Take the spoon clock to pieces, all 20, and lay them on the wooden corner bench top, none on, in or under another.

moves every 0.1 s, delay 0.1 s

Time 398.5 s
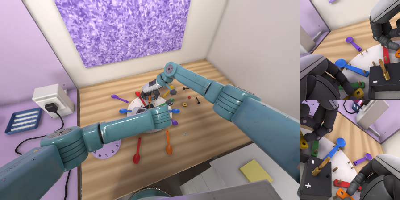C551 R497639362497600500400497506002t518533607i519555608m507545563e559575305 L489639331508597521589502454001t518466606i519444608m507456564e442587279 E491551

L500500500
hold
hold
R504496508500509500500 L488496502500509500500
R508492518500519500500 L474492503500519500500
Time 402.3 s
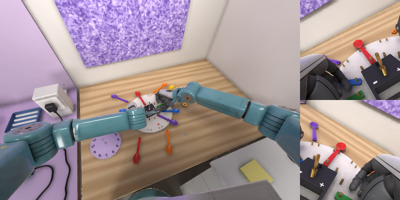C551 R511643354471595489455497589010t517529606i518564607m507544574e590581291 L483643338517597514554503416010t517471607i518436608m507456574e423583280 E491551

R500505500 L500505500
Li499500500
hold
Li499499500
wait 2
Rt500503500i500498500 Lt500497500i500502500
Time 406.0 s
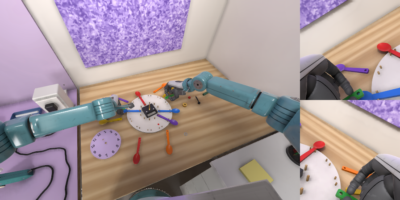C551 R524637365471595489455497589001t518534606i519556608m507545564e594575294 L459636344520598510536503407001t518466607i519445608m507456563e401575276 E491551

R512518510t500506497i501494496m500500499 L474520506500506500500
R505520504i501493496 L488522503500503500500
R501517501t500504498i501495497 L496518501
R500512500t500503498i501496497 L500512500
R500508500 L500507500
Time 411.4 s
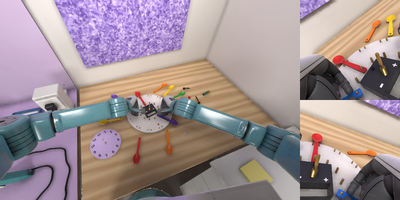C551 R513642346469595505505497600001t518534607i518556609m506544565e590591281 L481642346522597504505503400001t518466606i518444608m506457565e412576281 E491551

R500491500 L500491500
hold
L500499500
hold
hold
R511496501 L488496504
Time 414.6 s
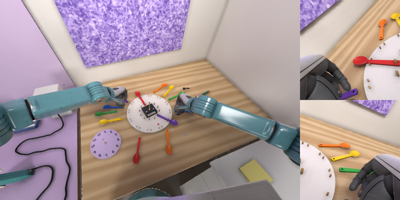C551 R530637345472596508518497598010t518529606i518565608m506544572e601587276 L467637355517599499476503403010t518471606i518435608m506456572e405565284 E491551

R465501486499521496500e450524510 L536499507503533506500m500500501
R467504488499520497500e450521508 L535500507504533506500
R473507490499516497500 L533504507505531505500
R482510493499511498500 L528511505504526504500
R491513496499506499500 L520516502503519502500
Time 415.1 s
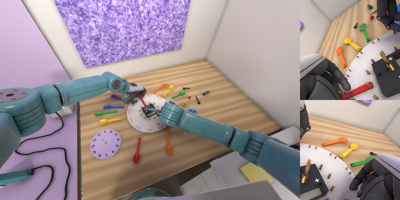C551 R514638338481597515551497586010t518529606i517565608m506544574e578598280 L485637359504600499426502432010t518471606i518435608m506457574e424564291 E491551

R497514498 L510516500502510501500
R499512499 L502514500
R499509500 L499509501
R500506500 L499506500
R500503500
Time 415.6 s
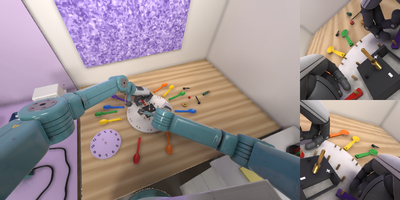C551 R512644337483597515555497583010t518529606i517565608m506544574e573601279 L490644360502600501416502446010t518471606i518435608m506457574e437570289 E491551

L500501500
Li500501499
Rt499500500 Li500501500
Rt499501500i500498500 L500501500t500499500i500502500
Rt500505500i501495500 Lt500495500i500505500
hold
Ri501495500 Li501505500
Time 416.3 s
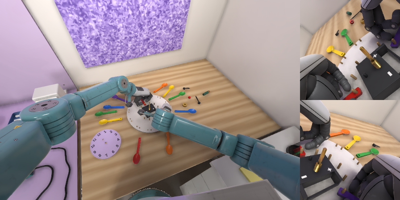C551 R511644337482597515555497583006t518531606i518562608m506544574e573601279 L490644360502600501416502446006t518468606i518438608m506457574e437571289 E491551

Ri500495500 Li501505500
Ri500495500 Li501505500
Rt499502500i500495500 Lt500504500i500505500
Rt499499500i500499499 Lt500501500i500501500
Rt500502499i501497498m500500499 Lt500496498i500503498m500500498
Rm500500497 Lt501492497i501505496m500500497
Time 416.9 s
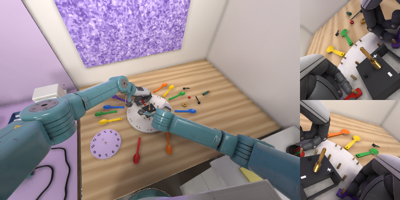C551 R511644337483597515555497583001t518534606i518556608m506544574e573601278 L490644360502600501416502446003t517468606i519444608m506457574e437571289 E491551

Rt500504499 Lt501492497i501506496m500500497
Ri500496498m500500497 L500500500t501492497i502508496m500500497
R500500500t500504498i500495498m500500497 Lm500500497
R500499500t500505498m500500497 L500499500m500500497
R500498500t500506497i501494497m500500497 L501498500m500500497
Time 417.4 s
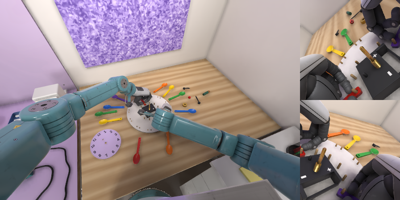C551 R512644337483597515555497583001t518534606i519556608m506544570e573601278 L490644360502600501416502446000t518465606i520443608m506456569e437571289 E491551

R500496500t500505498m500500497 L501496500
R500494500t500504498i501495497m500500497 L501494500m500500497
R500492500 L500492500
R500490500m500501498 L500490500m500500497
R500489500 L500489500
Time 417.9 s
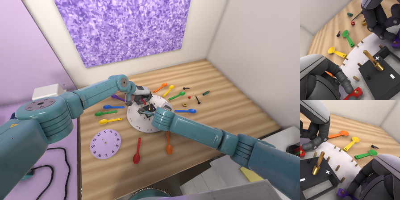C551 R512642337483597515555497583001t518534606i518556608m507544565e573601279 L490642360502600501416502446000t518465606i520444608m506456565e435569290 E491551

R500489501 L500489500
R500493501 L499493500m500499499
R500497500
hold
hold
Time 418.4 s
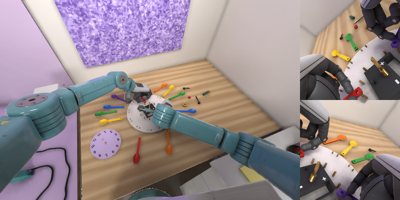C551 R512638337483597515555497583001t518534606i518556608m506545564e573600280 L490638360502600501416502446001t518465606i520444608m506455563e432567291 E491551

R502497499 L492495501500497500500
R505494498 L481491503500493500500
R511494495e513496499 L465493507500487500500e468488499
R518496492e519496496 L453498508500482500500e464488496
R524498490e524496492 L445500509500480500500e464489494
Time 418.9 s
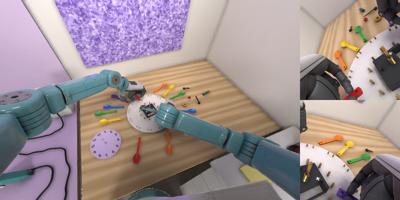C551 R515636336482597515555497583001t518534606i519556608m506545564e576599280 L479636362502600502424502435001t518465606i520444608m506455563e424564291 E491551

R528500489e528496488 L444500509500479500500e467490492
R529502488e528495487 L443500509500479500500e471491492
R527504489e527494487 L444501509500479500500e475493492
R523508490 L446503509500480500500e480495492
R518511492 L450506509500481500500e486499494
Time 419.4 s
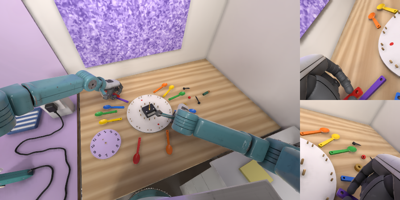C551 R529637330482597515555497583001t518534606i519556608m506545564e590597274 L450636367501600502453503412001t518465606i520444608m506455563e407559287 E491551

R511513495 L464513507500486500500e496505496
R505513498 L478519504500492500500
R502515500 L491521501
R500515500 L497518500
R500512500 L500512500
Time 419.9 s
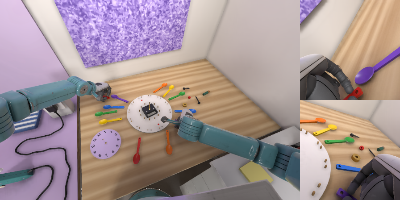C551 R533644328483597515555497583001t518534606i519556608m506545564e594596269 L436644369501600502469503405001t518465606i520444608m506455563e406563285 E491551

R500508500 L501508500
R500504500
Ri501495498
Rt501505498i501494497m500500499
Rt501506498i501493497
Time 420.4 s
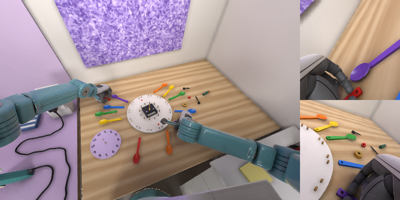C551 R533646328482597515555497583001t518534606i519556608m506545563e594597269 L436646369501600503469503405001t518465606i520444608m506455563e408565285 E491551

Rt501507497i501493496
Rt501504498i501496498 Lt501496498i500504498
R500501500t500500499i500500499m500500501 Lt500501500i500501500
R500498500t500499500i500501500 L500498501i500499500
R500495500t500498500i500502500 L500494501t500502500i500498500
R500489500t500497500i500503500 L500489500t500502500i500497500
R500485500t500493500i499509500m500499504 L500485500t500506501i499492500m500501504
